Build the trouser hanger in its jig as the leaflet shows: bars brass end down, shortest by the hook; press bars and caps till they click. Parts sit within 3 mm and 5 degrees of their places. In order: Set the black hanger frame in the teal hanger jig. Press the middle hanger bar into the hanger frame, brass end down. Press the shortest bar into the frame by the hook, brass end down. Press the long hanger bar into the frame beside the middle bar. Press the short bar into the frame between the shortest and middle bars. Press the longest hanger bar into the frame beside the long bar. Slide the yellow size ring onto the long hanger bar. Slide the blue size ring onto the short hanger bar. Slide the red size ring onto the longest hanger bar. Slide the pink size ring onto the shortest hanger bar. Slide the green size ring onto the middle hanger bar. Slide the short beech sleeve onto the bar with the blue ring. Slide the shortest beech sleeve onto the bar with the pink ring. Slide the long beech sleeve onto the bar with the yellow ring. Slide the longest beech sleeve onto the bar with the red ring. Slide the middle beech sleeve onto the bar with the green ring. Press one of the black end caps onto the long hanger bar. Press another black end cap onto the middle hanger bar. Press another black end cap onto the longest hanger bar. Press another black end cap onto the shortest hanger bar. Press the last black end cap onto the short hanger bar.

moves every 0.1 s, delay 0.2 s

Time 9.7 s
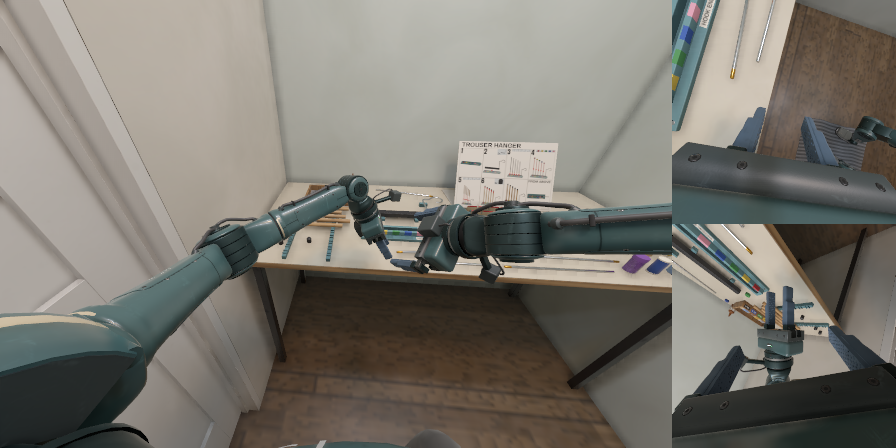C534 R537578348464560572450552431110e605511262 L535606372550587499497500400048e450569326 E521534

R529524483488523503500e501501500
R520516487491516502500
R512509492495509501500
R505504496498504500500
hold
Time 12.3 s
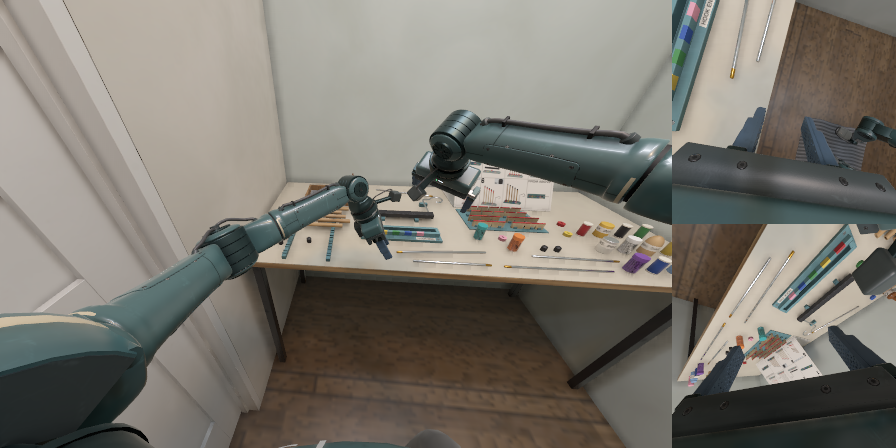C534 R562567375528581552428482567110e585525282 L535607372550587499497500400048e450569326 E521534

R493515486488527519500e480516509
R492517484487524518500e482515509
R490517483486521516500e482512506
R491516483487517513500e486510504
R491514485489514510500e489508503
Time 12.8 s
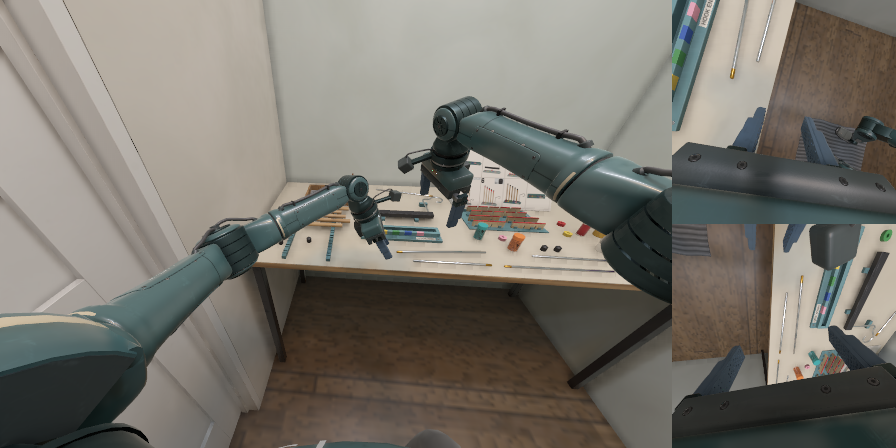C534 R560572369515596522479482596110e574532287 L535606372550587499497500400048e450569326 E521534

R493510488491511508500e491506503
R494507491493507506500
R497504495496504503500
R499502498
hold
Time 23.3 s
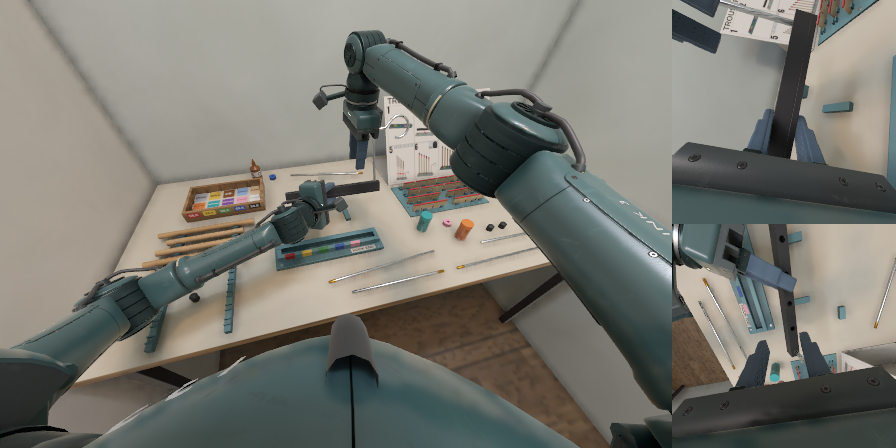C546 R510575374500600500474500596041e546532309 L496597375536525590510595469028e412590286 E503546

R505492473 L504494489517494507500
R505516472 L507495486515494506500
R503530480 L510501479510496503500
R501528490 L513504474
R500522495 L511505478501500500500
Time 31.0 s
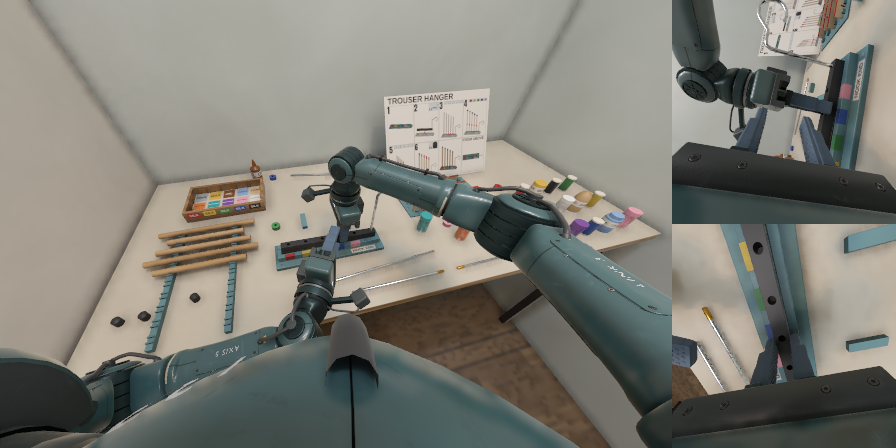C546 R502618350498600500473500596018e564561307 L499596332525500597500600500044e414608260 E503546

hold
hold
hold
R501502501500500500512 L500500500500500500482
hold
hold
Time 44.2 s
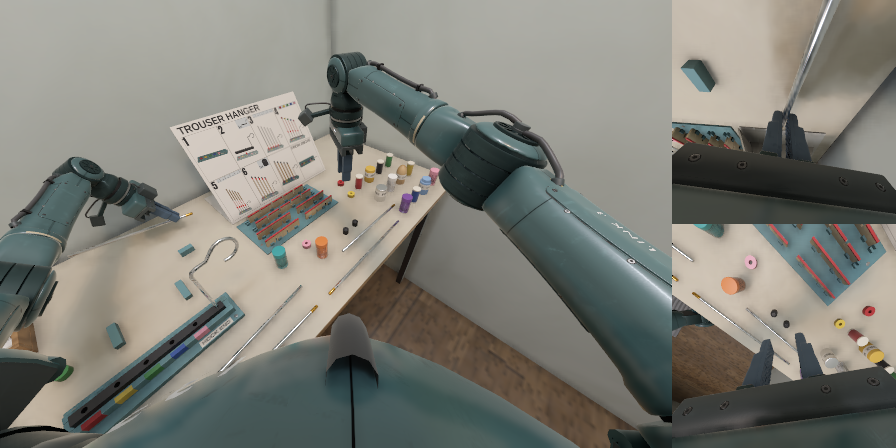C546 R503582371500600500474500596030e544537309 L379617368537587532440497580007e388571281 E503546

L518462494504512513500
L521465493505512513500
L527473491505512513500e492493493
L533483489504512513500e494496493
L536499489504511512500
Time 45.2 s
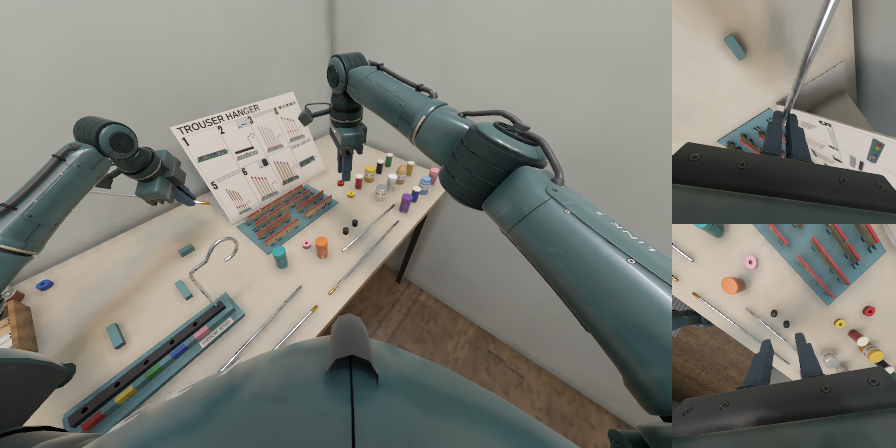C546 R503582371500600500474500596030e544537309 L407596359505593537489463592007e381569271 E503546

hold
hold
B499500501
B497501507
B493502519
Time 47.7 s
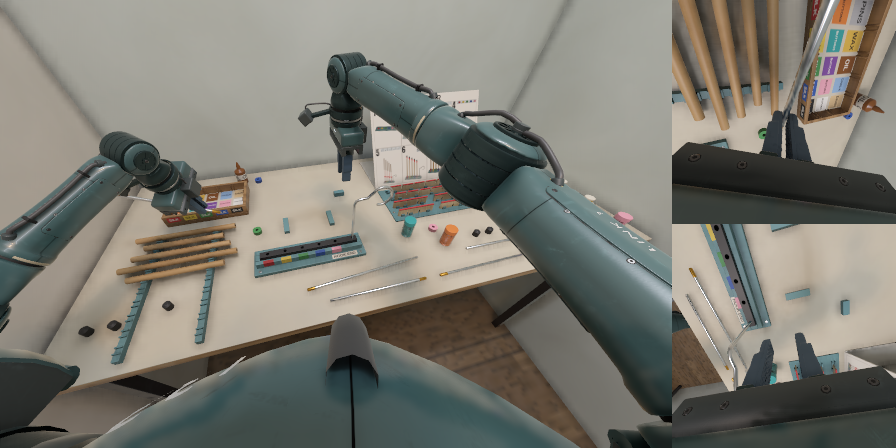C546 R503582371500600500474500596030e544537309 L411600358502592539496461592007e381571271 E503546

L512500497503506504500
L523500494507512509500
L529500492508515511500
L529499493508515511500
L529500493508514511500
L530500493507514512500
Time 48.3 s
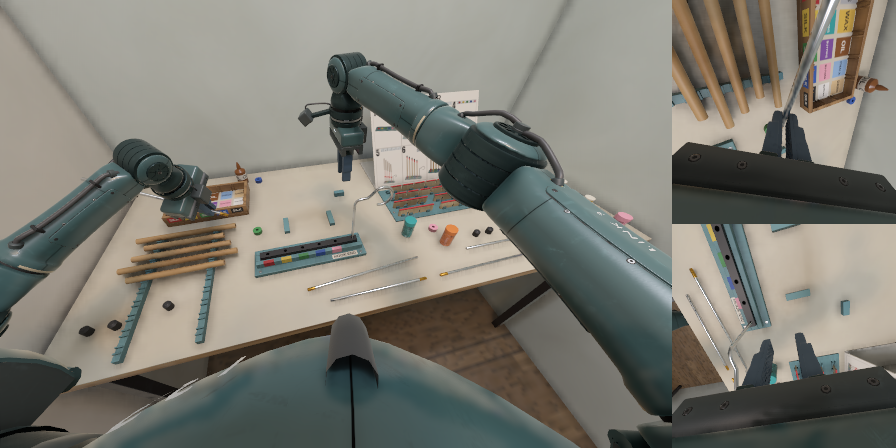C546 R503582371500600500474500596030e544537309 L419600356498589546513455588007e381572270 E503546

L530500492507514512500
L529499493507514513500
L529500492507513513500
L529499493507512513500
L529499492506512514500
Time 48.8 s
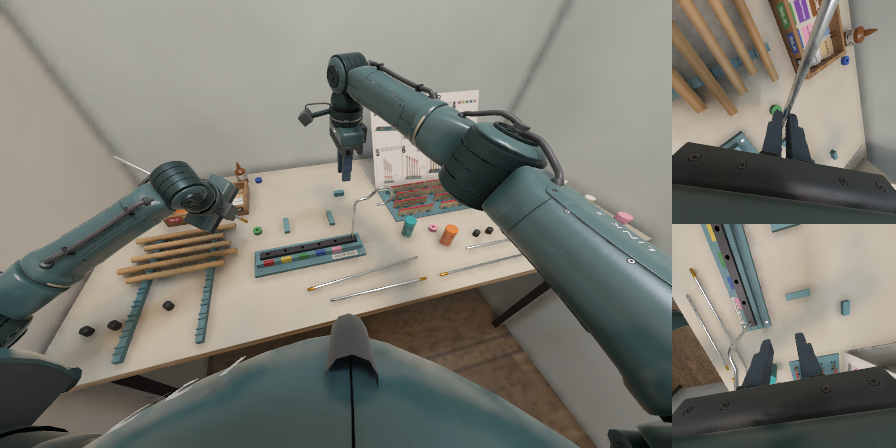C546 R503582371500600500474500596030e544537309 L434600352493581558544451575007e384575272 E503546

L529499492506512515500
L529500492506512515500
L530500492506512515500e517505515
L530499492506511516500e519504517
L530499492505511516500
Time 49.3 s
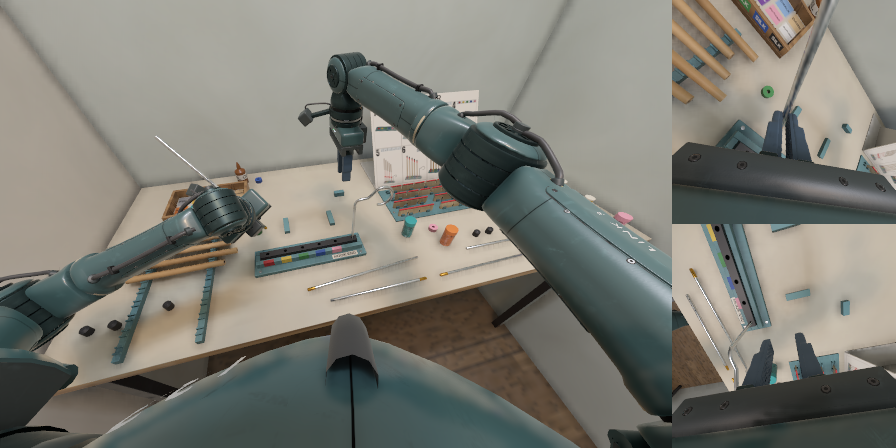C546 R503582371500600500474500596030e544537309 L449600348487571569571458557007e391579278 E503546

L530499492505510516500
L530500492505510517500
L530501491505509517500
L528502492505508516500
L521506494503507513500
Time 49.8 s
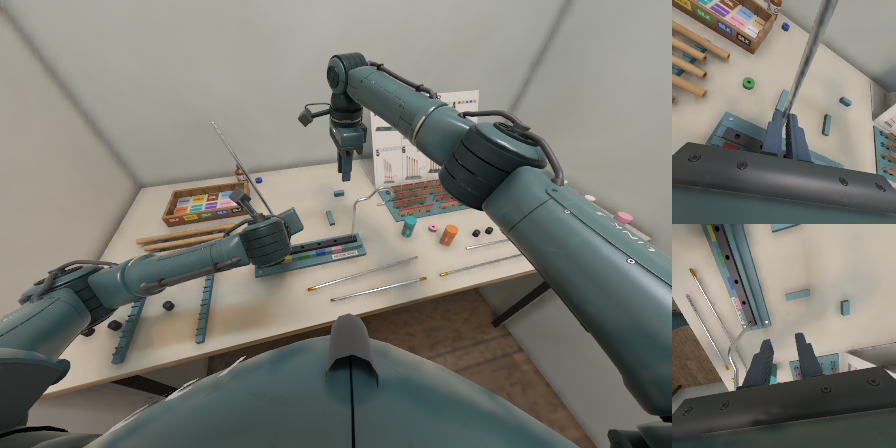C546 R503582371500600500474500596030e544538309 L465600344482560578590478538007e403582287 E503546

L515510496502505511500e514501508
L509509497502503507500
L506507498501502505500
L503505499
L501503500500501501500
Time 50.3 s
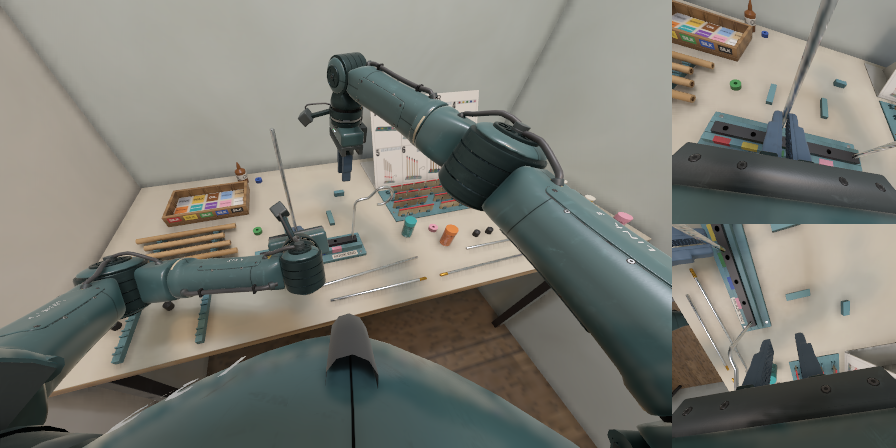C546 R503582371500600500474500596030e544537309 L475603342478550584596497527007e412584292 E503546

L501501500
hold
hold
L502504498
L503508497
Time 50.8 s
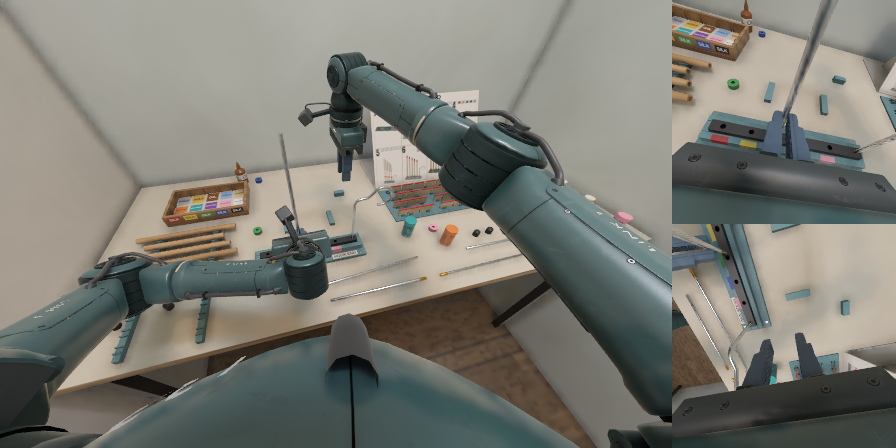C546 R503582371500600500474500596030e544537309 L476604341478550584597499526007e413584292 E503546

L503509498
L501508499
L500507500
L500507500
hold
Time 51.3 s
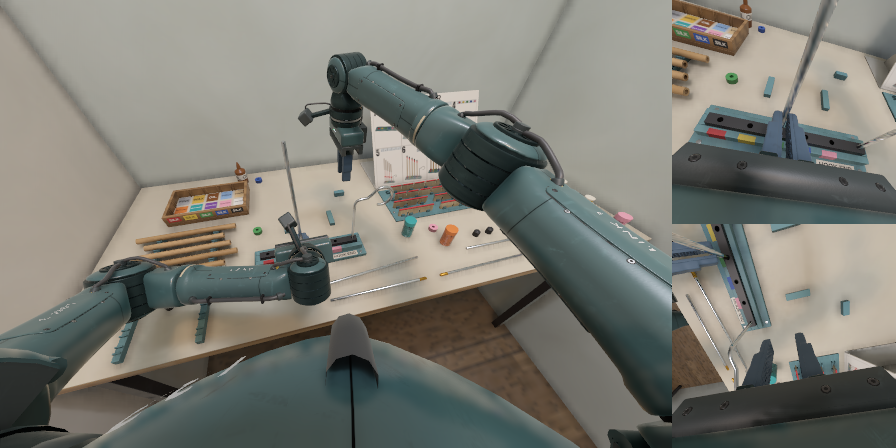C546 R503582371500600500474500596030e544537309 L477608341478550584597499526007e414586291 E503546

L500502500
hold
hold
L500506500
L500512500
L500513500501500501500
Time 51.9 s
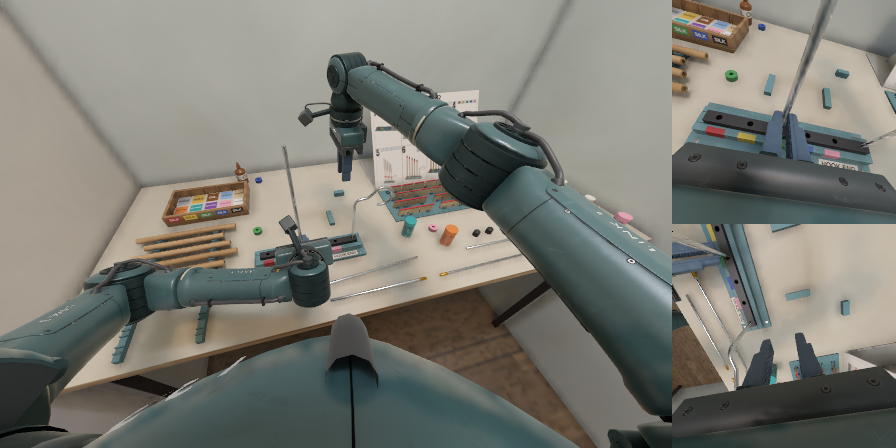C546 R503582371500600500474500596030e544537309 L477610341478550584597499526007e414586291 E503546

L500509500
L500507499e501499501
L500509499
L500510500
L500510500497500500500
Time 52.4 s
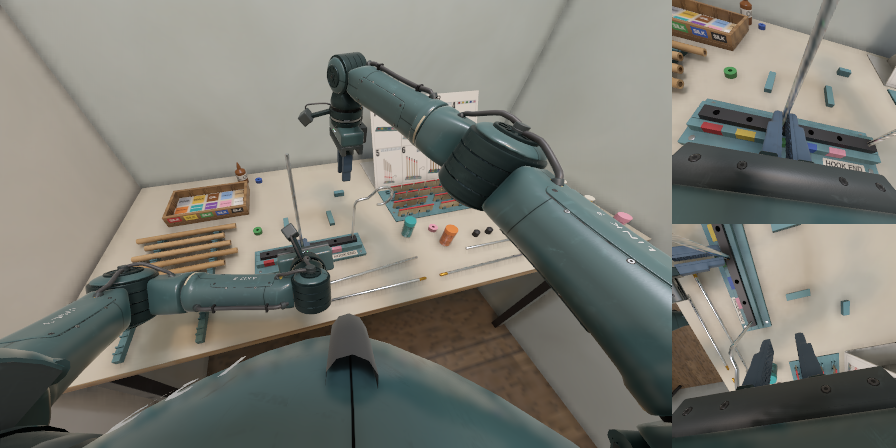C546 R503582371500600500474500596030e544538309 L477613341478547585597499526007e414588290 E503546

L500509499
L500509499
hold
hold
L499501499
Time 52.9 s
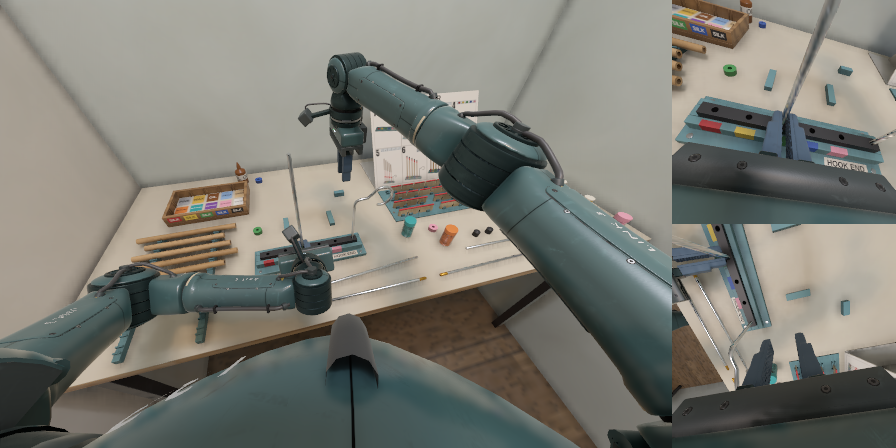C546 R503582371500600500474500596030e544538309 L477615341477548585596499526007e414588290 E503546

L499496499
L500495500
hold
L500498500
hold
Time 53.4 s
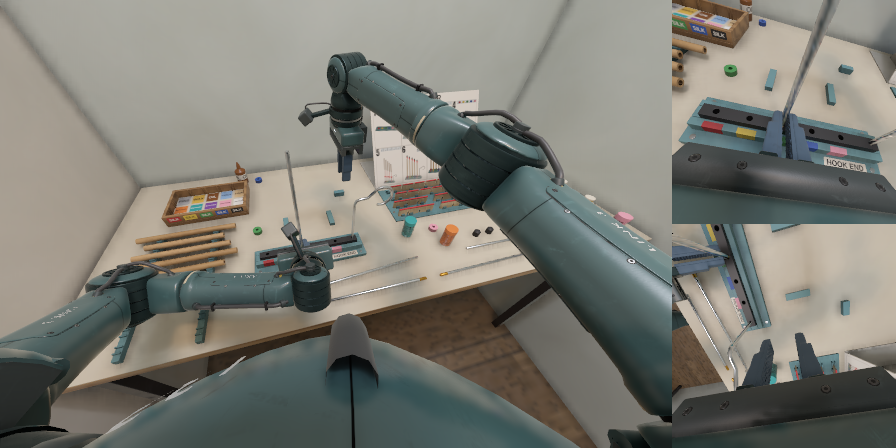C546 R503582371500600500474500596030e544537309 L477613341478550584597500526007e414587290 E503546

L500500500500500500511
L500500500
hold
hold
hold
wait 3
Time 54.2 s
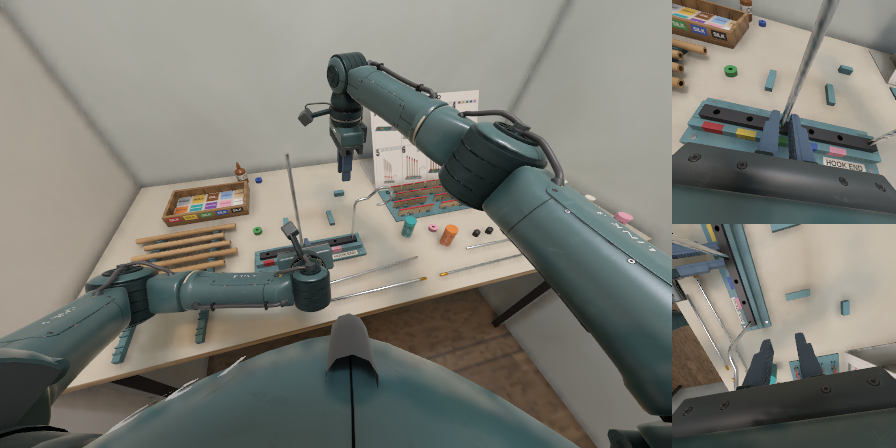C546 R503582371500600500474500596030e544537309 L477613341478550584597500526017e414587290 E503546

L500500501
L499499504
L498498507
hold
L500500502
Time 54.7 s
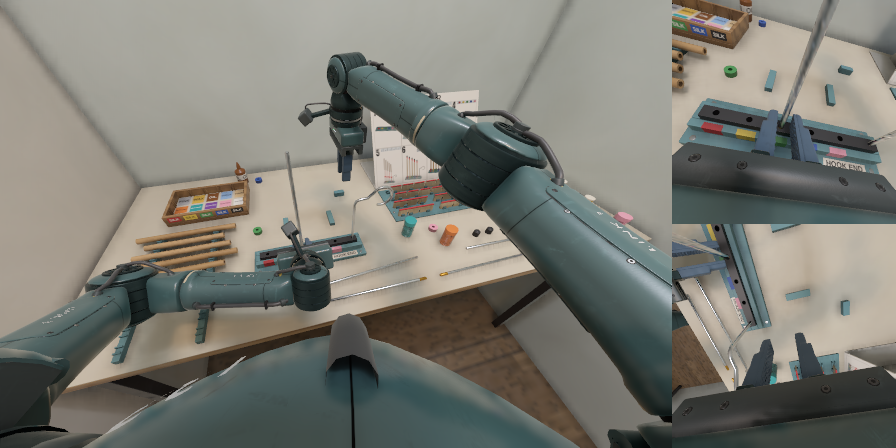C546 R503582371500600500474500596030e544537309 L476613341478550584597500526018e414587290 E503546

hold
hold
hold
hold
hold
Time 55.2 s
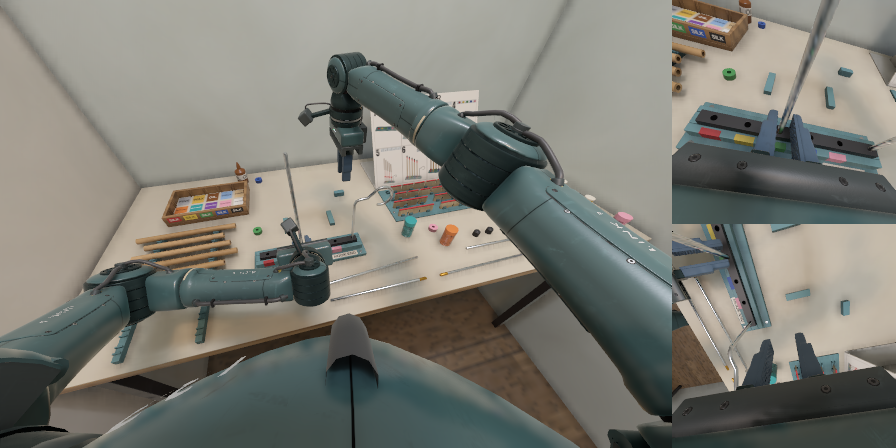C546 R503582371500600500474500596030e544537309 L476613343478549584597500526018e414587291 E503546

hold
hold
L500500500500500500482
hold
hold
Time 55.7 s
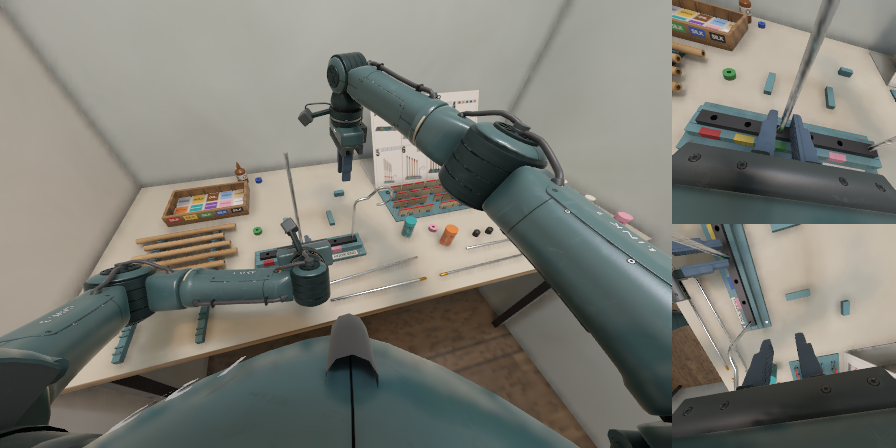C546 R503582371500600500474500596030e544537309 L476613343478550584597500526018e414587291 E503546

hold
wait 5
L500503500
L500506500
L500508500
L500510500
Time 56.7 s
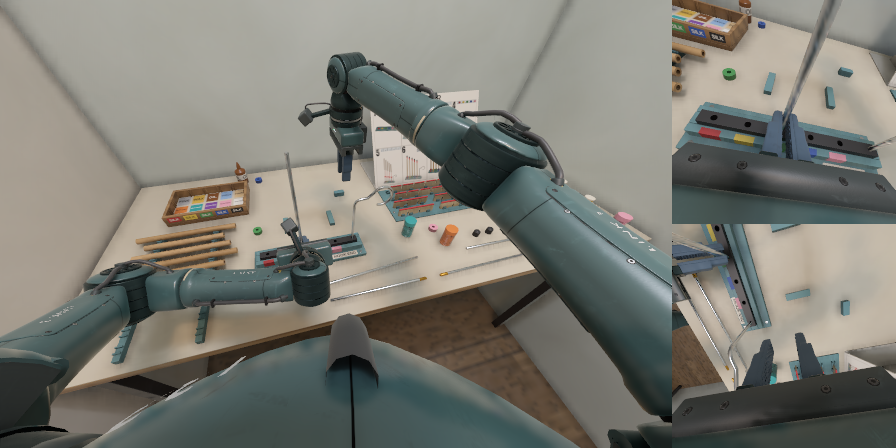C546 R503582371500600500474500596030e544537309 L476613343478549584597500526007e414587290 E503546

L500511500
L500511500
L500512500
hold
L500512500
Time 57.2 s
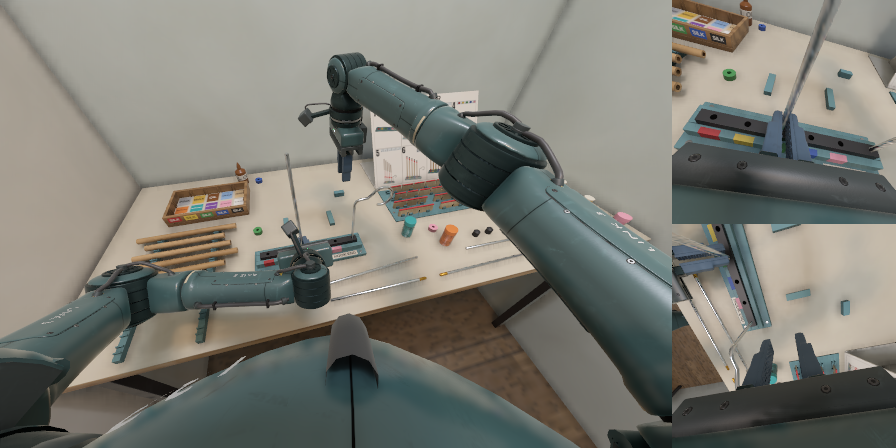C546 R503582371500600500474500596030e544538309 L476613343477547585596499526007e414587291 E503546

L500512500
hold
hold
L500503499
L500496499
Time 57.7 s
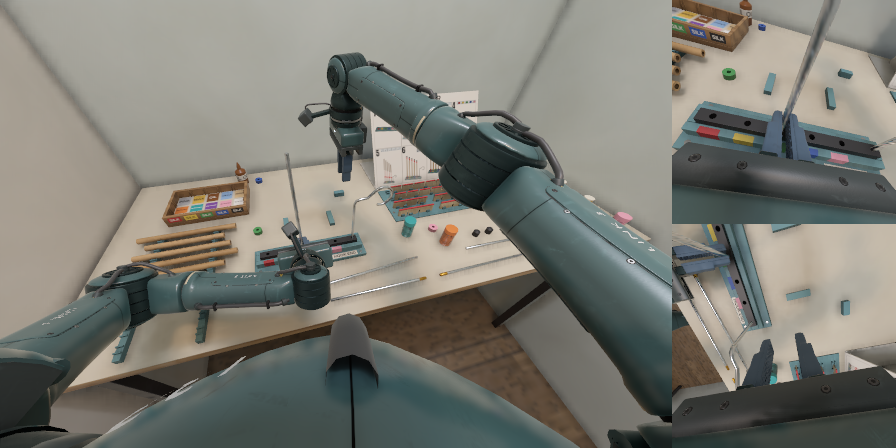C546 R503582371500600500474500596030e544538309 L476614343477547585596499526007e414588290 E503546

L500494500e499495504
L500494499
hold
hold
R508493502500492499496 L501502499500500499517
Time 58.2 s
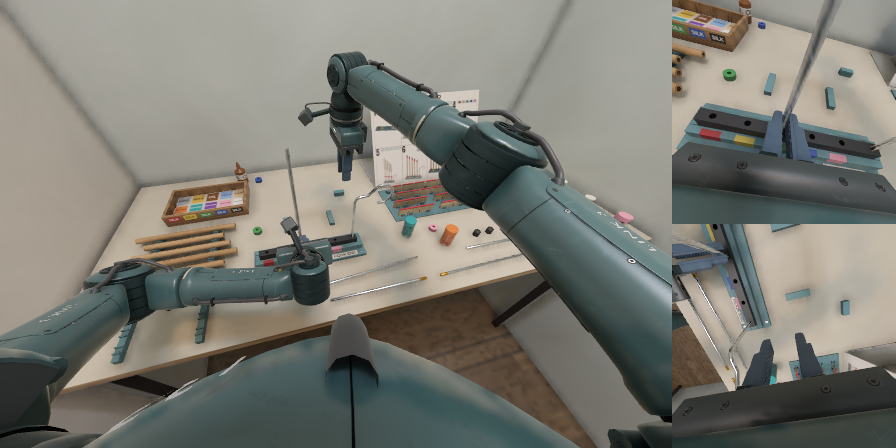C546 R503582371500600500474500596030e544537309 L476612343477549584597500526007e414586291 E503546

R517486503501485498500 L501505499
R523481505501481497500
R523482505500481496500 L500501498
R521482505500481496500 L500492487500502500500
R521482504500481497500 L498485477500505500500
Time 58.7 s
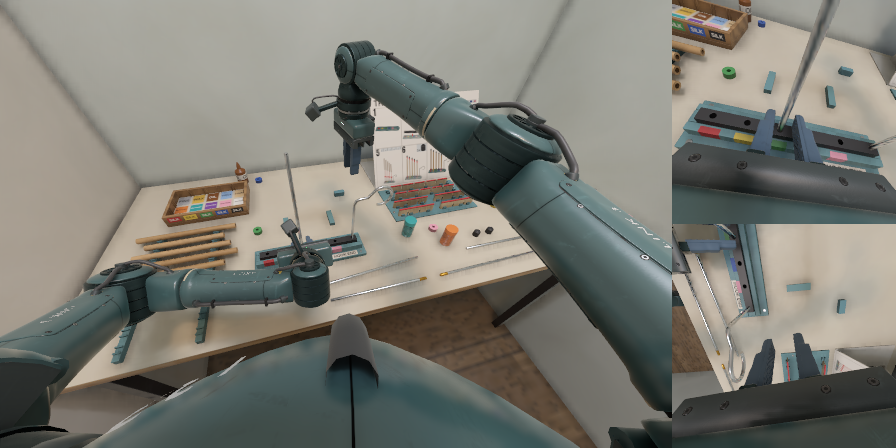C546 R508577372502600501458500591026e547535309 L476613343478549584597499526024e414587290 E503546

R522482504500481497500 L491487481500511500500
R522482505499481496500 L481494492500516500500e455479486
R522482505499481496500 L475499498500518500500e446471480
R521482504499481496500 L475500500500519500500
R523483503499481496500 L476500500500519500500
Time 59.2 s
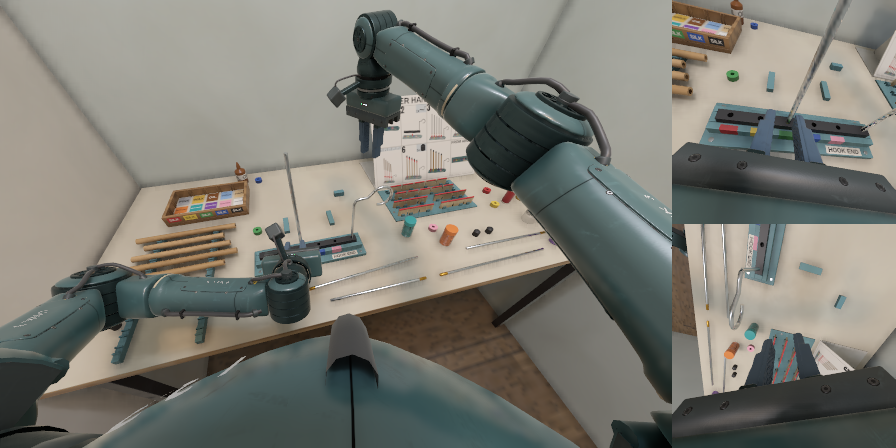C546 R520568375508600502430504571026e550529309 L473609335490549586599499512024e403583287 E503546

R522483503498481496500 L477500500500518500500
R523484502498481496500 L484500500500512500500
R524485501498481496500
R526488498498481496500
R525490495498481497500
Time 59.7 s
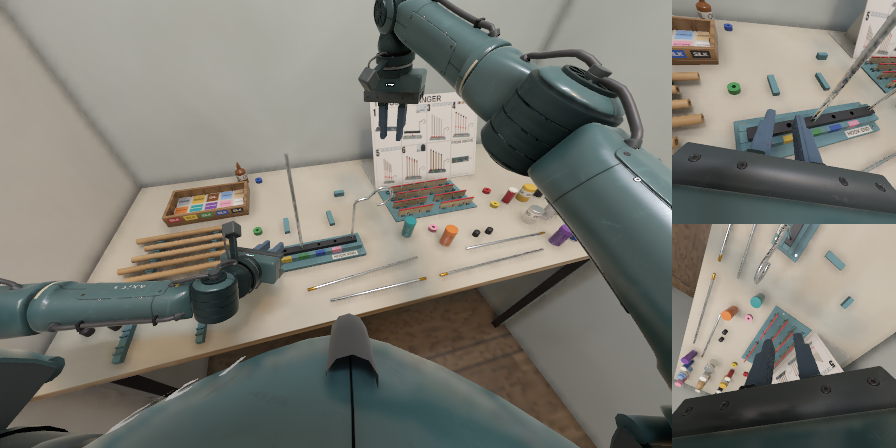C546 R531559377514599503410511543026e552524308 L461609335516549585598499482024e381568272 E503546

R524495490497481497500 L500500500
R522501487497482496500e537501495
R518508483497482496500e539501494
R513512480497481496500e537498492
R508516480496481496500e531496490
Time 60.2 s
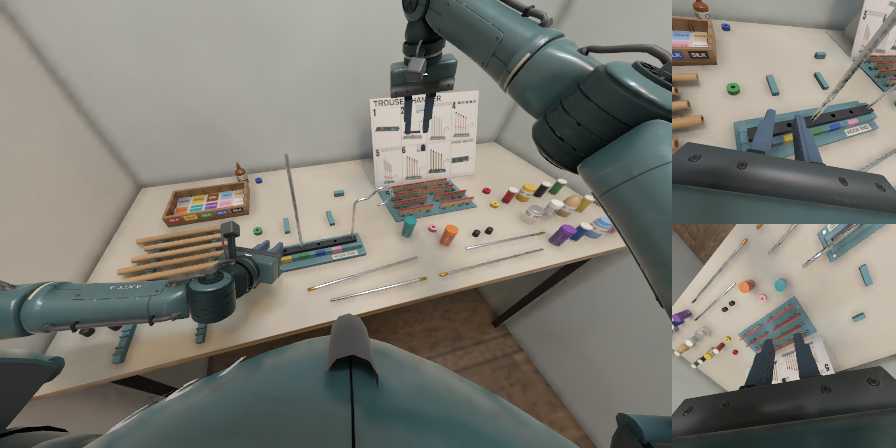C546 R544555374519598505402519510026e568524308 L461609335517550585598499482024e380568272 E503546

R505519480496482496500e525495491
R503520480496482496500e521499493
R501520481496482496500e518505494
R500520482495482496500e513507496
R499520482495482496500
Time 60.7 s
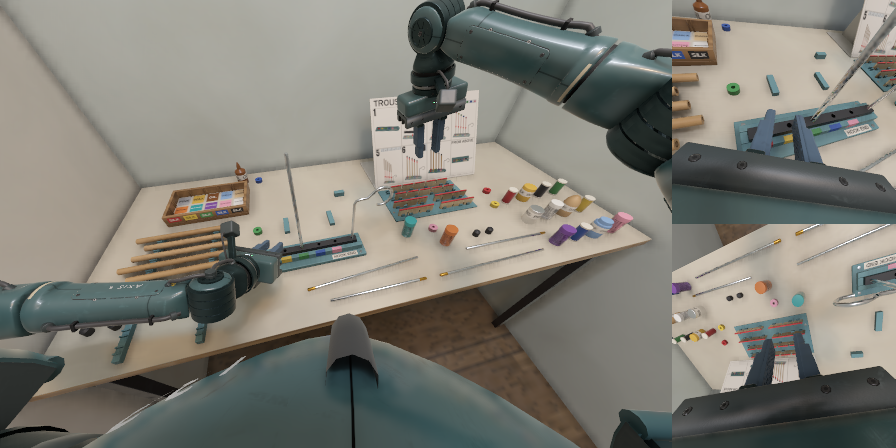C546 R548564363525597507407526476026e583522304 L461609335516549585598499482024e380568272 E503546

R498520482495482496500
R498521482495482495500
R498520482495482495500
R499520482494482496500
R499521482494482496500
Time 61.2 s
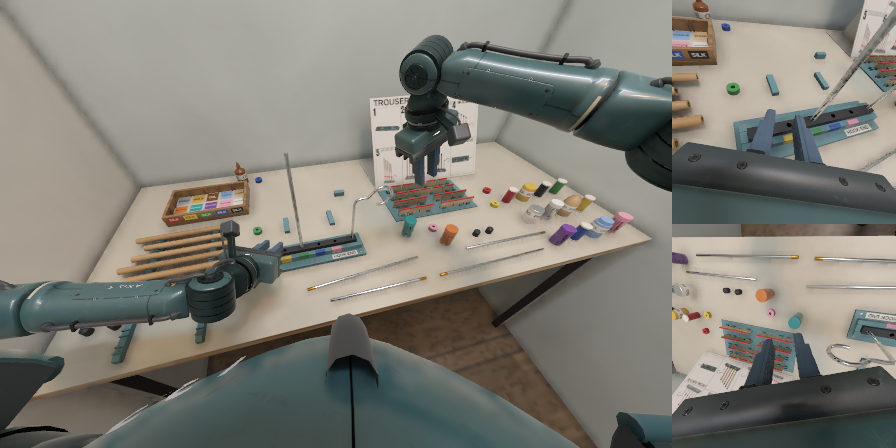C546 R548574354530595508422530445026e589526302 L461609335516549585598499482024e380567272 E503546

R498521482494482495500
R498521482494483495500
R498520482494483495500e503504499
R499520482494483495500e503504499
R498520482494482495500e501504500
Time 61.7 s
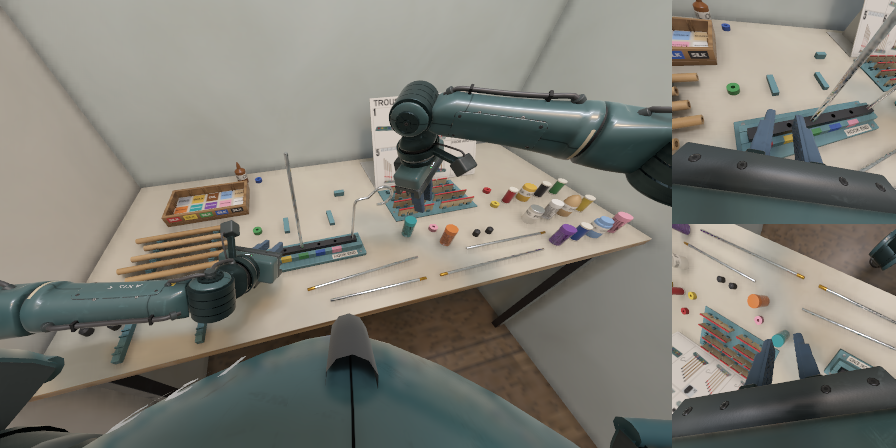C546 R547585344536593510446529421026e592530301 L461609335516549585598499482024e380567272 E503546

R498521482493482496500
R498521482492483495500
R498521482492483495500
R498520482493483495500
R498520482493483495500
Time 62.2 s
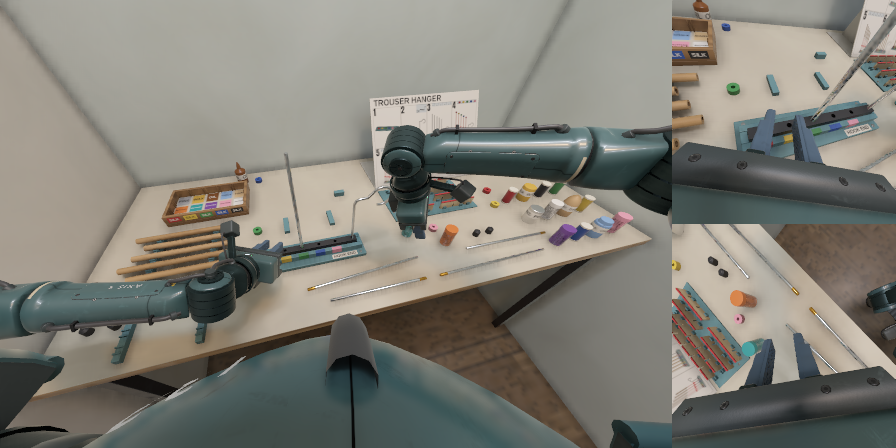C546 R546594336540591511474523406026e593533301 L461609335516549585598499482024e380567272 E503546

R498521483493483495500
R498522484492483495500
R499523485492484495500
R499525488493486495500
R499526492494488496500
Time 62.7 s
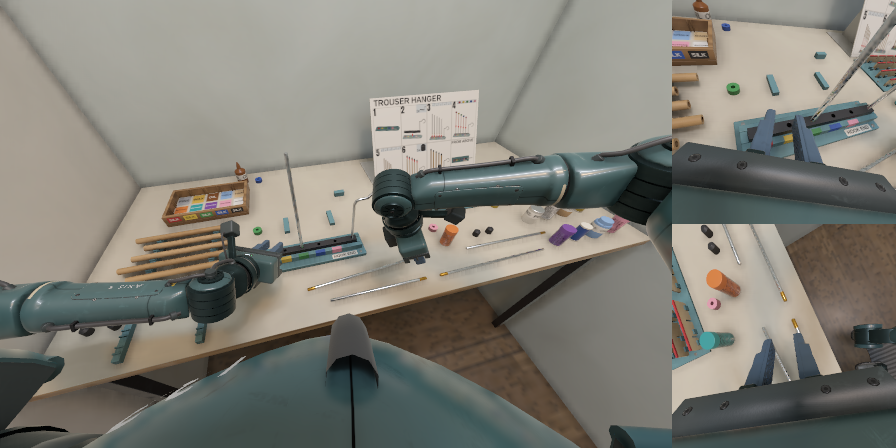C546 R546606326545588513509510401026e591538303 L461609335516550585598499482024e380568272 E503546

R500517496496493498500
hold
R500500500
hold
hold
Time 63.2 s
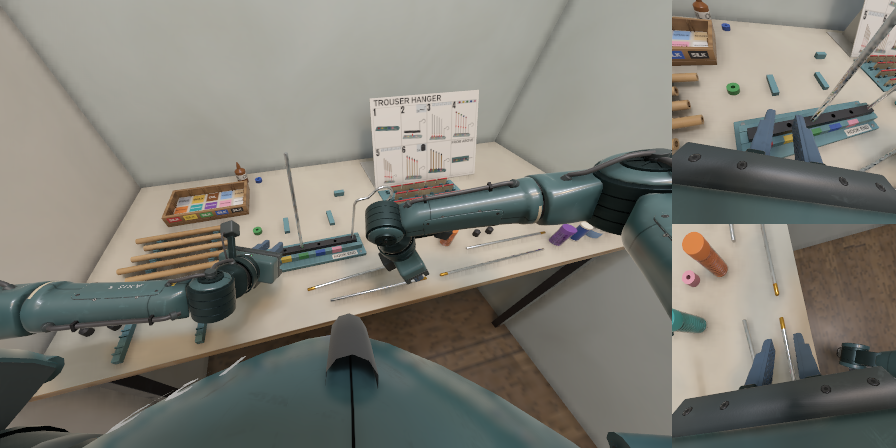C546 R545616322548587513526500403026e588543304 L461609335516549585598499482024e380568272 E503546

hold
R500500501
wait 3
R502514500
R503527501e496511501
R502528501
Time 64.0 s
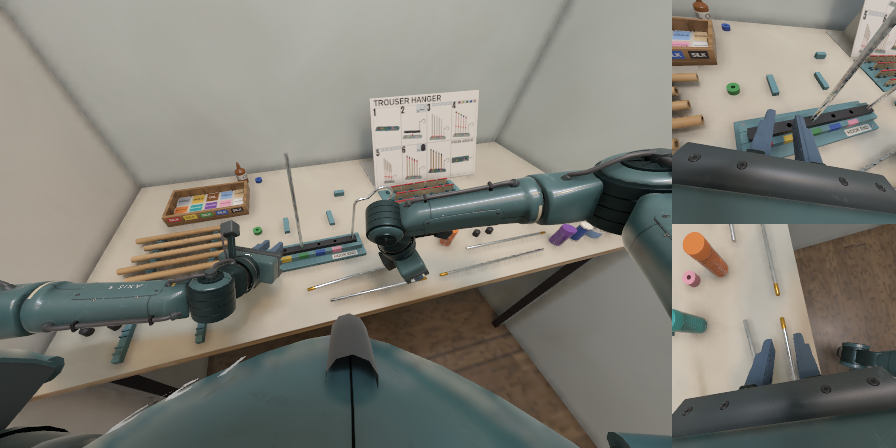C546 R545616322548587513526500403026e589543304 L461609335516549585598499482024e380568272 E503546

R500518501
R500513500
R500509500
R500505500
hold
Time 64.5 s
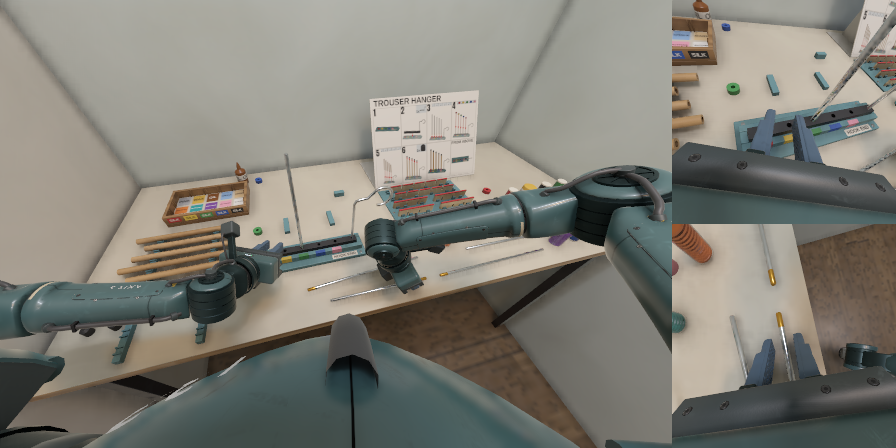C546 R546628323548587513526500403026e587548304 L461609335516550585598499482024e380568272 E503546

hold
R500502500500500500475
R500501500
R500500500
hold
hold
